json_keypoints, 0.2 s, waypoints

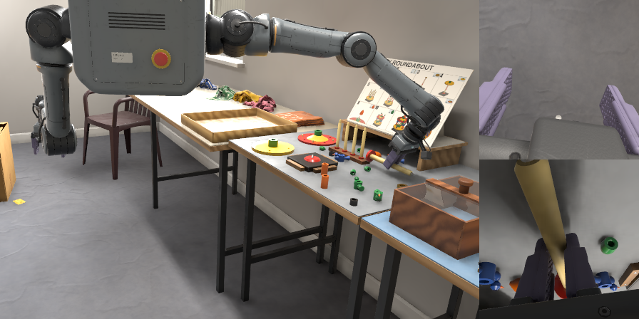R 169 -802 835, 42 23 -88, -48 88 0, 16. L 478 455 755, 21 11 -97, 1 -99 -11, 94. Base. Camera -1173 -177 1300, 94 -7 -32, -6 -100 4
{"right": {"points": [118.4, -829.9, 940.1, 177.9, -817.7, 835.0, 160.4, -785.7, 835.2]}, "left": {"points": [453.0, 441.4, 871.0, 479.1, 398.3, 748.1, 477.8, 511.6, 760.9]}, "base": [0.0, 0.0, 0.000]}

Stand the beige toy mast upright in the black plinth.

{"right": {"points": [128.0, -826.3, 987.3, 173.4, -811.8, 876.7, 163.8, -794.3, 876.9]}, "left": {"points": [453.5, 440.4, 870.8, 479.7, 397.2, 748.0, 478.3, 510.5, 760.7]}, "base": [0.0, -0.3, 0.000]}
